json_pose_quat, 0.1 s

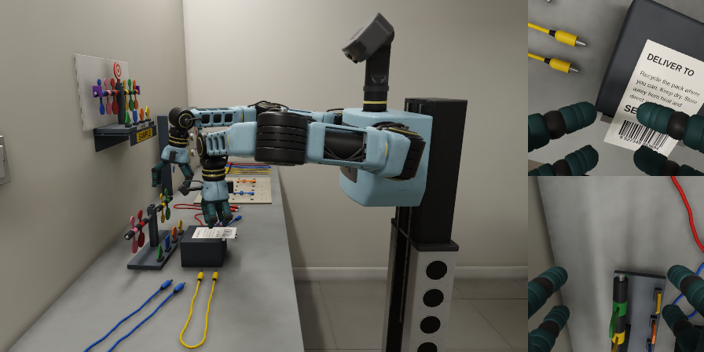R 655 -168 156, 21 0 -98, -98 5 -21, 78, tips 19 -46 130, 19 49 131, -19 48 131, -19 -49 131. L 479 85 107, -1 0 -100, 33 -94 0, 25, tips 19 21 109, 19 -20 109, -19 -20 109, -19 21 109. Base. Camera 361 990 470, -1 -97 -24, -100 1 0
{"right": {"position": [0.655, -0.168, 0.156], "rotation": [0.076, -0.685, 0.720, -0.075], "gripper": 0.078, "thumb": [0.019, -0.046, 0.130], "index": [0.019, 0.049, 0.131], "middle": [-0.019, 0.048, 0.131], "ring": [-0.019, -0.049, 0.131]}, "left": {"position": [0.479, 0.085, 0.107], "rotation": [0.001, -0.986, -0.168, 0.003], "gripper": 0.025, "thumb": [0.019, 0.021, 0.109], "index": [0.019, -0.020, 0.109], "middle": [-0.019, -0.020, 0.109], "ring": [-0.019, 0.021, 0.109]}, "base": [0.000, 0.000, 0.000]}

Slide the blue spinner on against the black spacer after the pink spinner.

{"right": {"position": [0.641, -0.170, 0.170], "rotation": [0.069, -0.739, 0.666, -0.071], "gripper": 0.054, "thumb": [0.019, -0.031, 0.114], "index": [0.019, 0.035, 0.118], "middle": [-0.019, 0.033, 0.117], "ring": [-0.019, -0.036, 0.119]}, "left": {"position": [0.482, 0.069, 0.100], "rotation": [-0.001, -0.986, -0.168, 0.000], "index": [0.019, -0.021, 0.109], "middle": [-0.019, -0.021, 0.109]}}
